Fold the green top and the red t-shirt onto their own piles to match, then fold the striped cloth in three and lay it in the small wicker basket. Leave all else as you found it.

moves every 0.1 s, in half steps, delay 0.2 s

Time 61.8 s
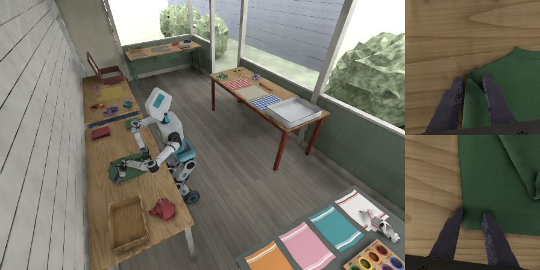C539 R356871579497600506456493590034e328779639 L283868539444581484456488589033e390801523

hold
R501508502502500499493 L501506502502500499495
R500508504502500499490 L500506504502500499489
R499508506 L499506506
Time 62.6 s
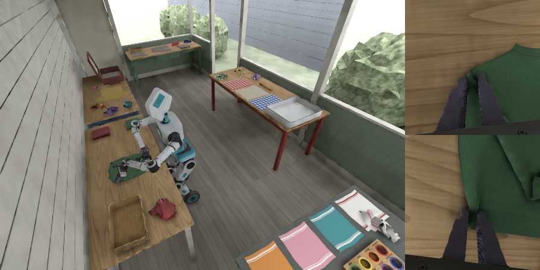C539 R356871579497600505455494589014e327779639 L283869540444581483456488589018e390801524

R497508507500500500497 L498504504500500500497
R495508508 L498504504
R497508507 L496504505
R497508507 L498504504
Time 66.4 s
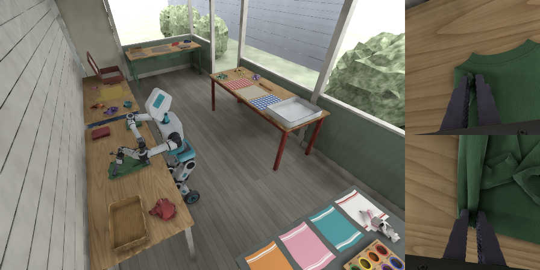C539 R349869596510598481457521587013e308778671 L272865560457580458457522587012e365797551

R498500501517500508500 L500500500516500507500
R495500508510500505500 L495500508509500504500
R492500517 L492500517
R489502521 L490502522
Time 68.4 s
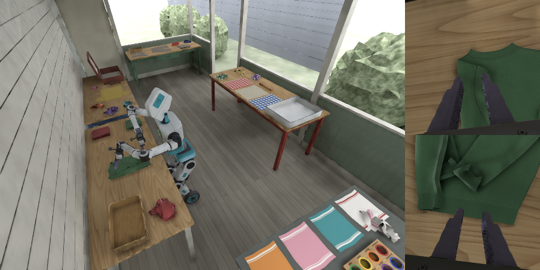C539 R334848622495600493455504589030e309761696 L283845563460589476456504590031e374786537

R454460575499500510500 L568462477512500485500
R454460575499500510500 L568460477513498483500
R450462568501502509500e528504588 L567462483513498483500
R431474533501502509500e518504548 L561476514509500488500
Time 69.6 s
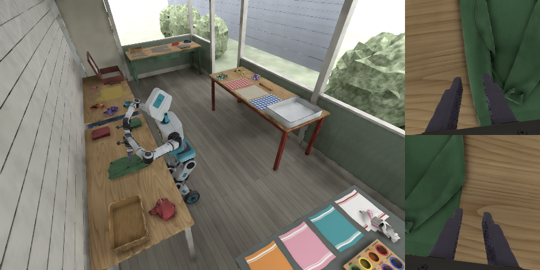C539 R289832639479597489455500590033e313763721 L320831577482598491456500590034e382779529

R408492477495500508500e487506468 L545498566503500493500
R441494484497500507500 L528498542
hold
hold
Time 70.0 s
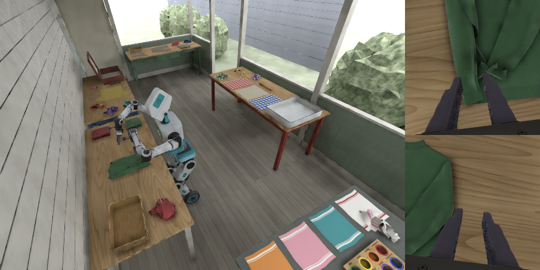C539 R267830634474595486456500590033e310764714 L331830593487599493456500590034e378777535

hold
R490520476493502504500 L496522535502500496500
R480540451489502509500 L494542570500500493500
R474550443488500512500 L491550585499500491500
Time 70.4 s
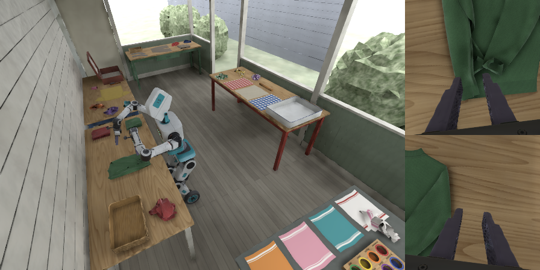C539 R266830634472595486455500589033e310764714 L331830594487599494456500590034e378777535

R474546443487500513500 L493550584500500493500e453514569
R477544444486502511500 L494550581500500493500
R477546444486502511500 L494548581500500493500
R474546443486500511500 L492548582502500492500
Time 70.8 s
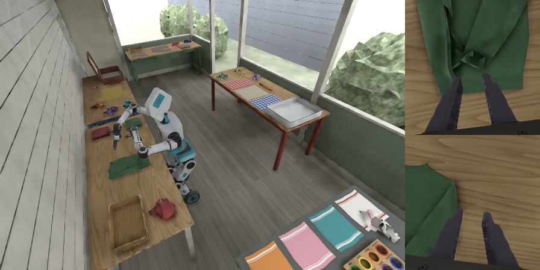C539 R261839622465591479456504590033e308769708 L330840610493600494455503590034e368781548

R475546445486500511500 L492548582502500492500
R477544444487500513500 L492550582500500493500
R478546448488502512500 L493550577501500494500
R486548469493502507500 L497550549
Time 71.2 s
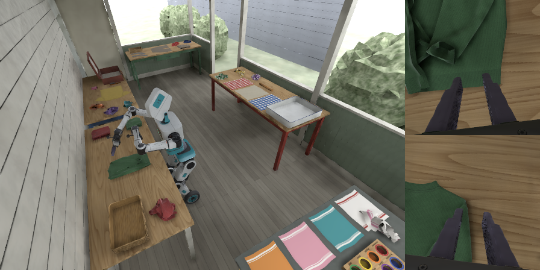C539 R255849610458586470456510589033e305775701 L329850628500600494456506589034e360786564

R495550489 L499552517
R502550499e499520494 L498554501e502522499
R501550502e499520494 L499552498
R498530501e500510496 L499532498
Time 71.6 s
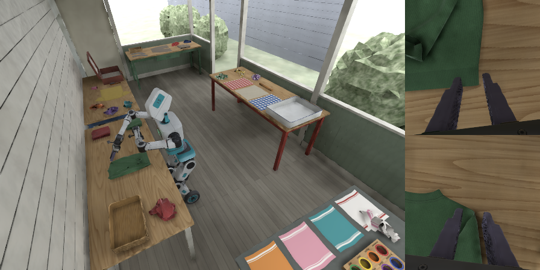C539 R252861603453581466456512589033e304783694 L328863639503600494456507589034e358794575

R500510500
hold
hold
R500508500 L502504499
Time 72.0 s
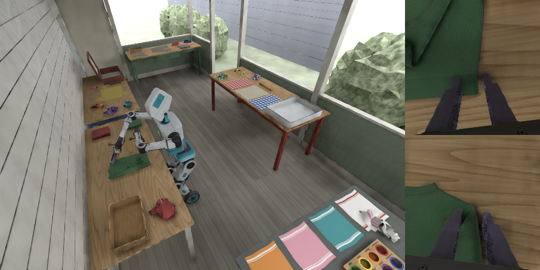C539 R252866603453581466456512589033e304784693 L328869639503600494456507589034e358796575

R501514502 L504510500
R501518502 L506514499
R503518501500500500496 L505514497500500500494
hold
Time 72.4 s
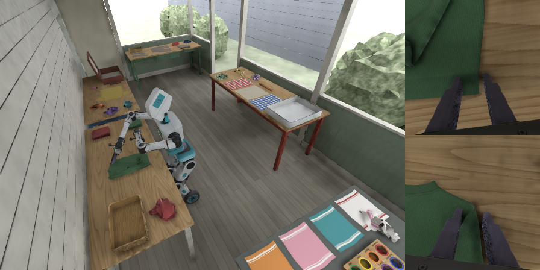C539 R253868603453581466456512589033e304785693 L328870639503600494456506589034e358796575

R503508498500498500490 L502504496500500500489
R504508495 L502504496
R507508489499500498493 L501504494499500498490
L503504493499500498490
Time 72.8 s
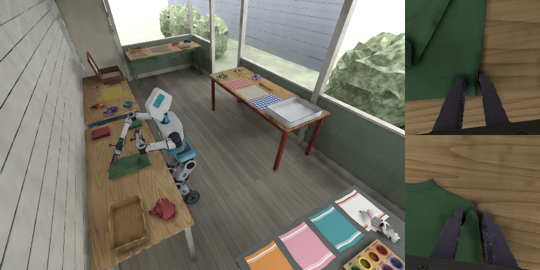C539 R252869604452581466456511589024e304786693 L329871638502600494456506589023e358797574

R507506489498498497491 L501504494500500500497
R507506489498498497491 L501504494
R503506493499500498497 L501504494500500500496
L501504494
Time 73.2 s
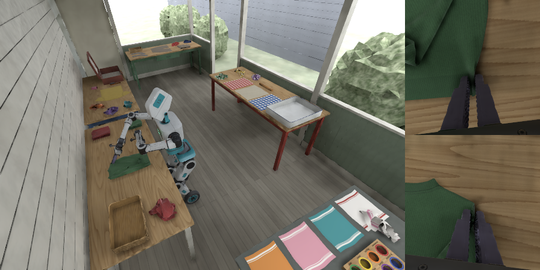C539 R253869602453581466456512589008e304786692 L329871637503600494456507589010e358797573

R502506496 L501504494
R504506495 L503504493
L503504493
hold
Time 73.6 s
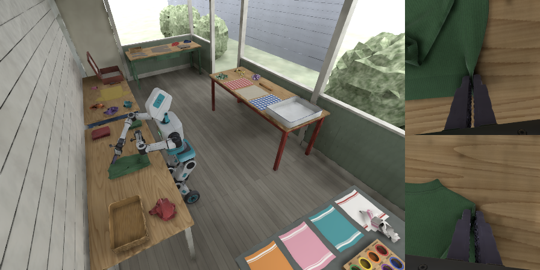C539 R254869601453581465456512589005e304786691 L330871636502600494456507589005e358797572

R502506499
R502506499500500500490
hold
hold
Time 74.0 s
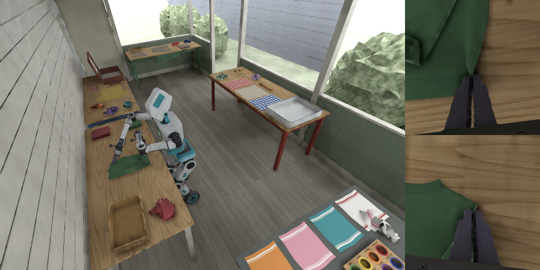C539 R254869601453581465456512589005e304786691 L330871636502600494456507589005e358797572

hold
R501492497507500500500 L502494496506500501500
R501478494514500503500 L503482493510500505500
R502470487516500507500 L504476491513500506500
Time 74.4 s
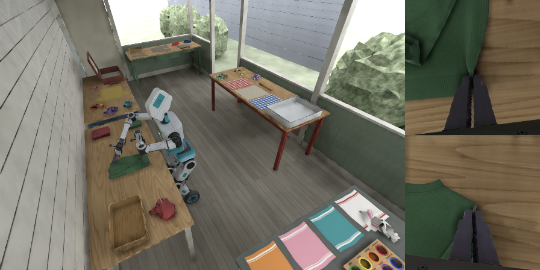C539 R254869601452581465456512589004e304786690 L330871636502600494456506589005e359797570

R505470485514500508500 L505474490513500506500
R508472483514500508500 L508478486513500506500
R511476479514500508500 L508480483513500506500
R511478477514500508500 L512484481512500504500
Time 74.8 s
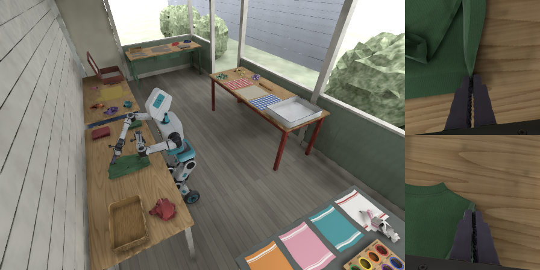C539 R255864598449582473456502590004e304782685 L331867634498600502456497590005e361796563

R512484474514500508500 L511488479512500504500
R512490474514500508500 L511494479512500504500
R512496474514500508500 L511498479512500504500
R511502477514500508500 L511502479513500506500
